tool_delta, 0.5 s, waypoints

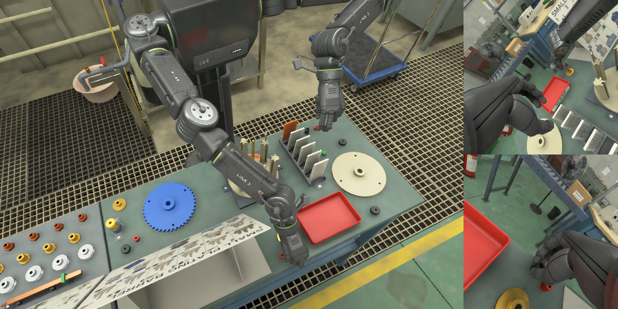R 137 805 203, 0 100 0, 40 0 -92, 8, tips 13 29 104, 20 48 105, 5 51 105, -8 34 54, -18 33 48. L 214 583 502, 0 100 0, -7 0 100, 29, tips 12 -18 105, 19 -60 105, 5 -60 105, -8 -34 55, -18 -32 50. Base. Camera 824, -5 82 57, 100 6 0

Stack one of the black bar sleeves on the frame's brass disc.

R500499500500501500492t500506498i499496499m500495498r500500496l500501497 L500500500500500500501t500500500m499501500l500500500 B500500500
